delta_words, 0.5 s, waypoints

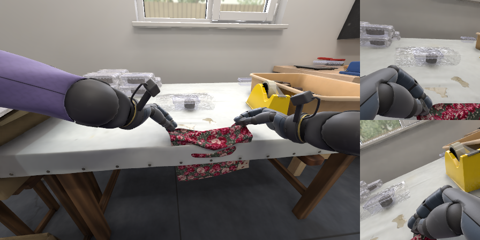R 177 186 340, -80 46 38, 43 1 90, 0, tips 18 40 105, 26 41 107, 7 41 107. L -27 188 320, 67 72 16, 23 0 -97, 0, tips 17 -38 106, 26 -42 107, 7 -42 107. Head -6 27. Camera 989, 0 46 89, 100 0 0

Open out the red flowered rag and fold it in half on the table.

R left 5 down 17 away 36 tipaway 0t504532481i500477484m500486492 L left 3 down 18 away 33 tipaway 0t505464480i500524484m500515492
